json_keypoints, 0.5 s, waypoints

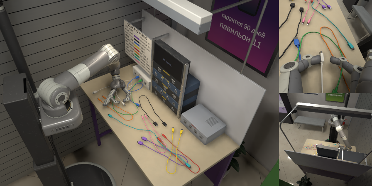R 468 261 27, -4 -72 -69, -99 -7 13, 24, tips 0 -25 158, 30 125 157, 0 23 160, -30 125 157. Camera 146 -994 1338, 25 68 -69, 94 -35 0
{"arm": {"points": [472.3, 347.5, 109.9, 489.4, 262.6, 23.9, 445.6, 259.6, 29.5], "thumb": [0.0, -25.0, 157.8], "index": [30.3, 124.7, 156.8], "middle": [0.0, 22.5, 160.0], "ring": [-30.3, 124.8, 156.9]}}

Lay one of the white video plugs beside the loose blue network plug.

{"arm": {"points": [474.3, 349.4, 117.3, 490.9, 264.5, 31.3, 447.4, 261.6, 36.9], "thumb": [0.0, -25.3, 158.0], "index": [30.3, 125.1, 156.5], "middle": [0.0, 22.4, 160.1], "ring": [-30.3, 124.0, 157.4]}}
